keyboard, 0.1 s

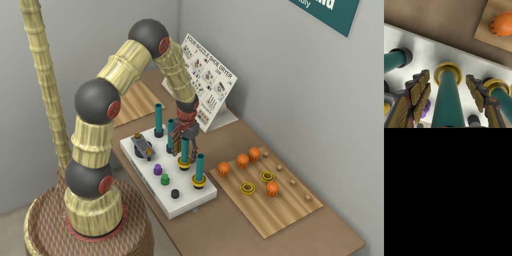R 20 1269 1188, 0 100 -1, 80 0 -60, 66. Base. Camera 2144, 3 69 73, 100 -4 0

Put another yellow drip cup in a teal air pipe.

> r22
